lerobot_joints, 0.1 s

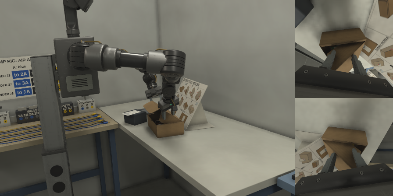R joints 83 30 -107 105 -40 -10 55, 512 -71 128, 14 50 -85, -95 -16 -25, 51. L joints 82 41 -105 98 -44 7 33, 534 168 128, 5 -52 -85, 91 -32 25, 51. Torso joints 874. Base. Camera 0 -1419 540, 28 94 -21, 95 -29 -7
{"right_j1.pos": 82.8, "right_j2.pos": 30.3, "right_j3.pos": -106.8, "right_j4.pos": 105.5, "right_j5.pos": -39.9, "right_j6.pos": -9.8, "right_j7.pos": 55.3, "right_grip.pos": 46, "left_j1.pos": 82.4, "left_j2.pos": 40.7, "left_j3.pos": -104.5, "left_j4.pos": 97.7, "left_j5.pos": -43.5, "left_j6.pos": 7.0, "left_j7.pos": 32.9, "left_grip.pos": 46, "t1.pos": 874.0, "forward.pos": 0.0, "left.pos": 0.0, "turn_left.pos": 0.0}

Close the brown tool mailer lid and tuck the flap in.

{"right_j1.pos": 82.7, "right_j2.pos": 30.2, "right_j3.pos": -106.8, "right_j4.pos": 105.3, "right_j5.pos": -39.9, "right_j6.pos": -9.6, "right_j7.pos": 55.3, "right_grip.pos": 46, "left_j1.pos": 82.3, "left_j2.pos": 40.7, "left_j3.pos": -104.5, "left_j4.pos": 97.5, "left_j5.pos": -43.6, "left_j6.pos": 7.2, "left_j7.pos": 32.9, "left_grip.pos": 46, "t1.pos": 873.9, "forward.pos": -0.1, "left.pos": 0.0, "turn_left.pos": 0.0}
